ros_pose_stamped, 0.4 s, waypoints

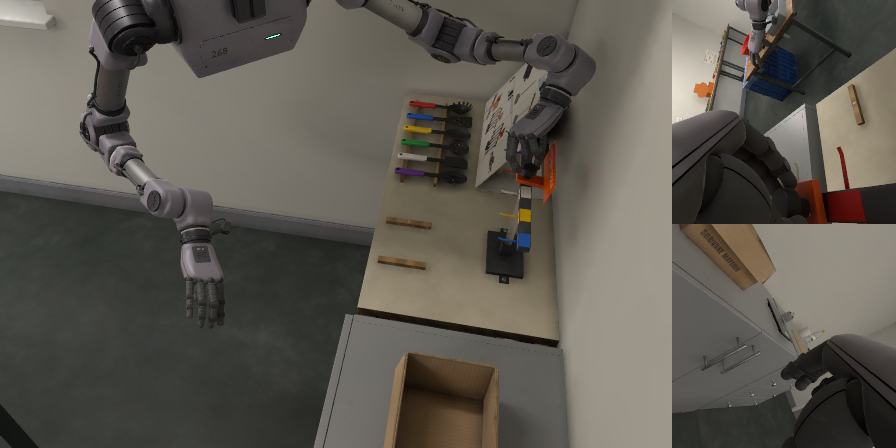R 368 -283 115, 33 -40 -85, 94 4 35, 96, tips 15 -12 123, 26 105 124, 5 106 125, -16 106 122, -40 102 103. L 513 442 291, 44 -10 -89, 22 98 0, 24, tips 15 -27 124, 22 -65 125, 5 -68 125, -12 -42 56, -27 -39 52. Base. Camera 1154 -419 1148, -60 35 -72, 51 86 -1
right_pose: {position: {x: 0.3677, y: -0.2830, z: 0.1150}, orientation: {x: 0.691, y: 0.670, z: -0.020, w: 0.270}}
right_gripper: {position: 0.0960}
right_thumb: {thumb_x: 0.0150, thumb_y: -0.0121, thumb_z: 0.1231}
right_index: {index_x: 0.0259, index_y: 0.1054, index_z: 0.1244}
right_middle: {middle_x: 0.0050, middle_y: 0.1063, middle_z: 0.1253}
right_ring: {ring_x: -0.0161, ring_y: 0.1062, ring_z: 0.1217}
right_little: {little_x: -0.0397, little_y: 0.1020, little_z: 0.1032}
left_pose: {position: {x: 0.5131, y: 0.4419, z: 0.2905}, orientation: {x: 0.106, y: 0.967, z: -0.024, w: 0.231}}
left_gripper: {position: 0.0239}
left_thumb: {thumb_x: 0.0154, thumb_y: -0.0274, thumb_z: 0.1239}
left_index: {index_x: 0.0221, index_y: -0.0649, index_z: 0.1247}
left_middle: {middle_x: 0.0050, middle_y: -0.0677, middle_z: 0.1254}
left_ring: {ring_x: -0.0116, ring_y: -0.0415, ring_z: 0.0563}
left_little: {little_x: -0.0275, little_y: -0.0390, little_z: 0.0517}
base: {forward: 0.0000, left: 0.0000, turn_left: 0.000}

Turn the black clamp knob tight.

right_pose: {position: {x: 0.3683, y: -0.2834, z: 0.1149}, orientation: {x: 0.691, y: 0.670, z: -0.020, w: 0.270}}
left_pose: {position: {x: 0.5160, y: 0.4433, z: 0.2905}, orientation: {x: 0.100, y: 0.968, z: -0.023, w: 0.231}}
left_gripper: {position: 0.0098}
left_thumb: {thumb_x: 0.0153, thumb_y: -0.0286, thumb_z: 0.1234}
left_index: {index_x: 0.0221, index_y: -0.0648, index_z: 0.1243}
left_middle: {middle_x: 0.0050, middle_y: -0.0672, middle_z: 0.1249}
left_ring: {ring_x: -0.0116, ring_y: -0.0424, ring_z: 0.0558}
left_little: {little_x: -0.0273, little_y: -0.0391, little_z: 0.0515}
base: {forward: 0.0001, left: 0.0000, turn_left: 0.000}
